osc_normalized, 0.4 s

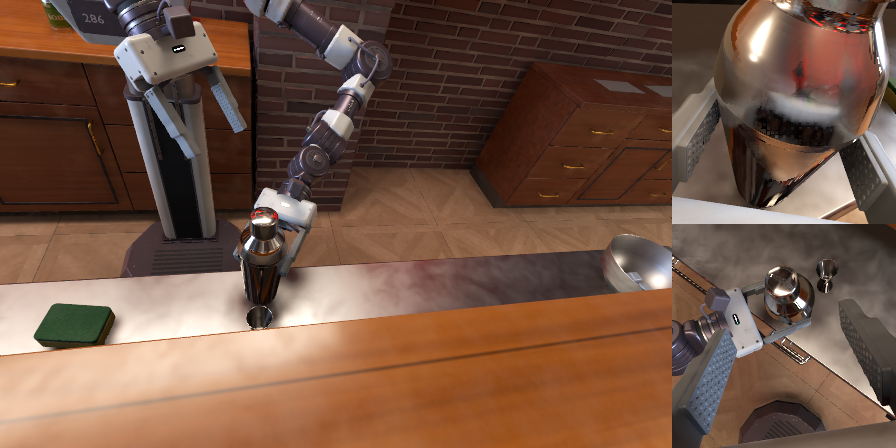R 535 195 333, 42 46 -78, 74 -67 1, 80. L 598 257 116, 84 -46 -29, -49 -87 -4, 79. Camera 972 230 632, -64 26 -72, 19 97 17

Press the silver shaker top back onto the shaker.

[-0.053, -0.071, 0.007, 0.000, 0.000, 0.000, -0.54, 0.001, 0.000, -0.032, 0.000, 0.000, 0.000, -0.35]
